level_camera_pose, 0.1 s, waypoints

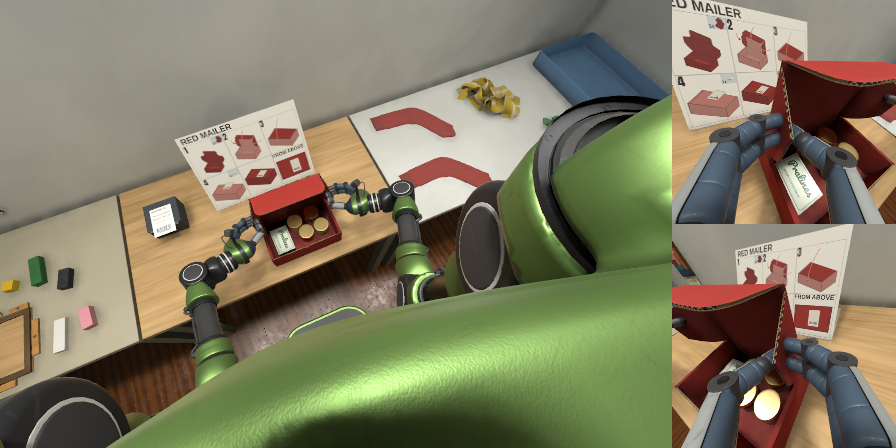R -17 828 457, -78 38 50, 58 12 81, 0, tips 0 -8 144, 12 7 145, -12 8 146. L -260 828 350, 15 37 91, 99 -11 -12, 0, tips 0 7 145, 12 -9 146, -12 -9 146. Base. Camera 1024, 0 92 39, 100 0 0
R496707364422538550558512581000t500500500i500500500m500500500 L435707338515537591599489488000t500500500i500500500m500500500 B500500500

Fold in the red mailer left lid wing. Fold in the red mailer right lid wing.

R492708361426538556566523572000t500509495i500492498m500490496 L439708338509537592597477500000t500490495i500510496m500509496
